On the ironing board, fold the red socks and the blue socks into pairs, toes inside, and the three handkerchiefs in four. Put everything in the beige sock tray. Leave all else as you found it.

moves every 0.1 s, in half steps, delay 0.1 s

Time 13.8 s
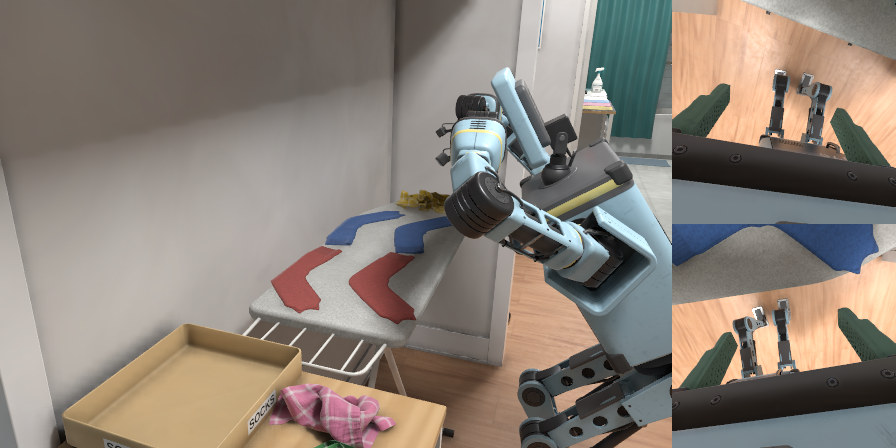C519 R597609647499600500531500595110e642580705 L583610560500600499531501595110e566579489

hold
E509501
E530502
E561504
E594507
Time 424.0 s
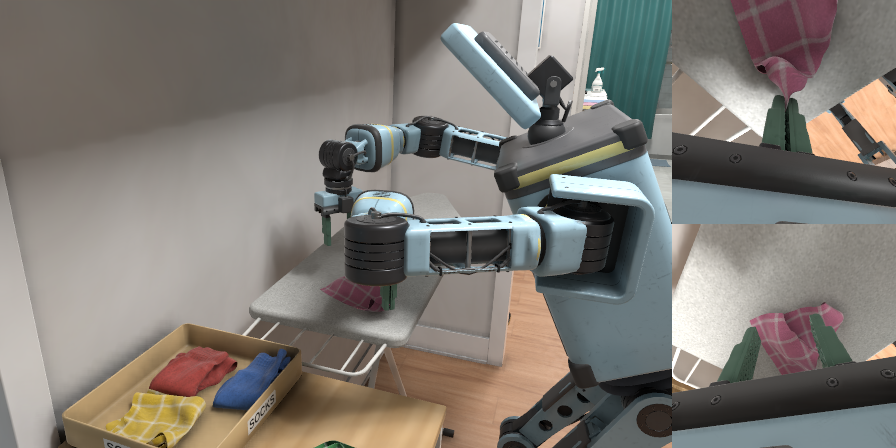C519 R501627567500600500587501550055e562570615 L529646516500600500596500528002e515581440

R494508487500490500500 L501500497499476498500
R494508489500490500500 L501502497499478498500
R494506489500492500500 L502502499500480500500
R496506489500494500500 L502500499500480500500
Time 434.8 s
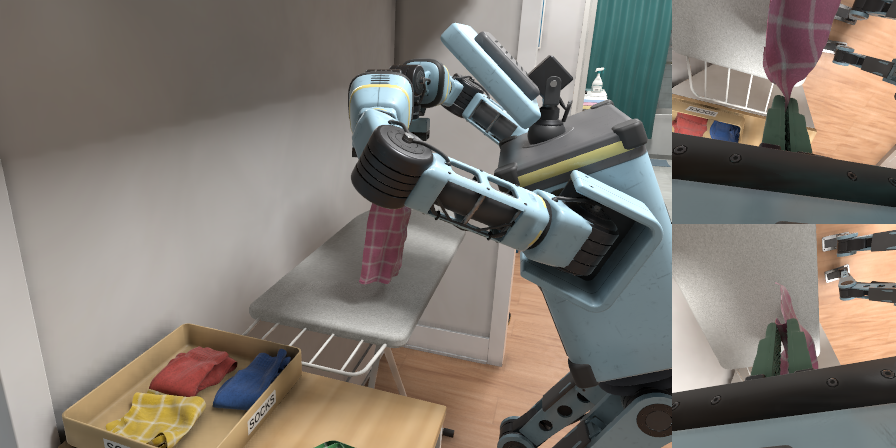C519 R542584572500600500594500466009e587544633 L523584520500600500594500466002e521550446

R518490498500508500500 L501490504500508500500e507484502
R510496499 L501496504500506500500e504492499
hold
hold
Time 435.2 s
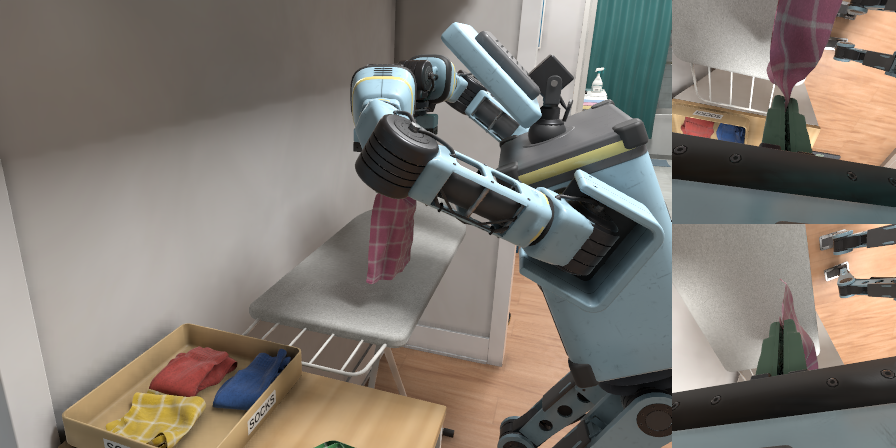C519 R545582572501600500592500461002e589542633 L524582521500600500592500461002e522547447

hold
hold
hold
hold
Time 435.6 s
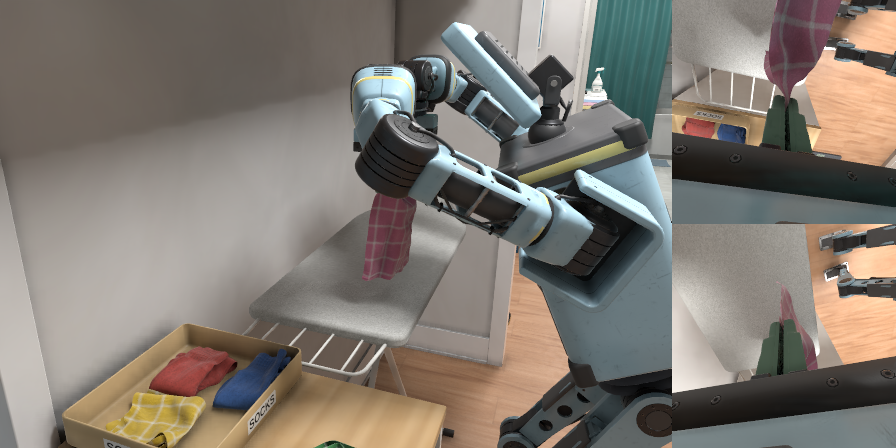C519 R545582571501600500592499461002e589542633 L524582521500600500592500461002e522547447

hold
hold
hold
hold
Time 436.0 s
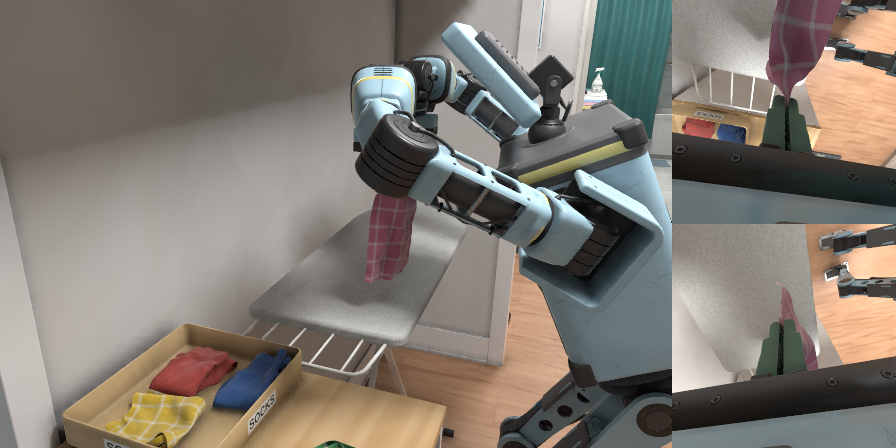C519 R545582571501600500592499461002e589542633 L524582521500600500592500461002e522547447

hold
hold
hold
hold
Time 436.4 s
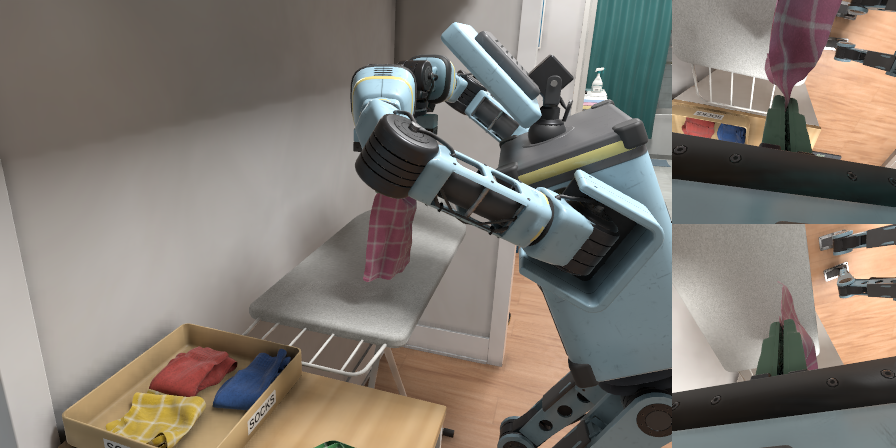C519 R545582571501600500592499461002e589542633 L524582521500600500592500461002e522547446

hold
hold
hold
hold
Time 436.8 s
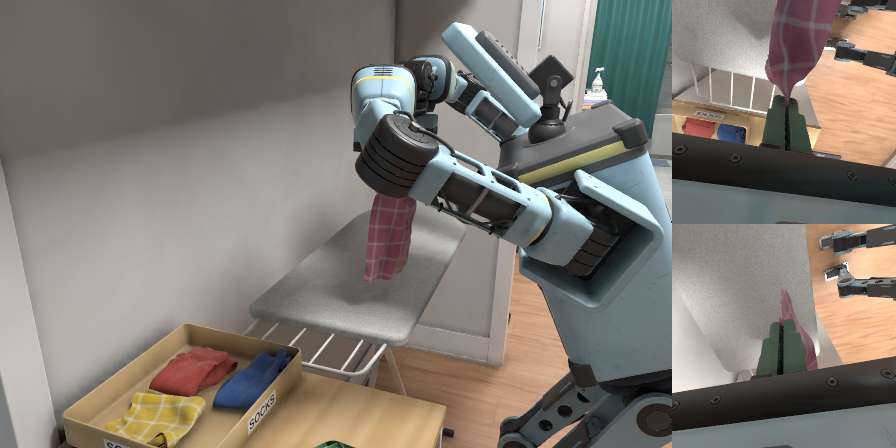C519 R545582571501600500592499461002e589542633 L524582521500600500592500461002e522547446

hold
hold
hold
R491500505501502502500 L492498501501500502500
